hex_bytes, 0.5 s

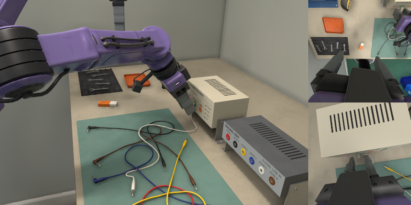R 94 343 684, 48 87 15, 30 0 -95, 32. L -103 146 833, 0 100 0, 11 0 -99, 94. Camera 400, 0 44 90, 100 0 0

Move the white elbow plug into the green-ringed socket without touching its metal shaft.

7777FB6B6800800800A878017FF8008008007FF000
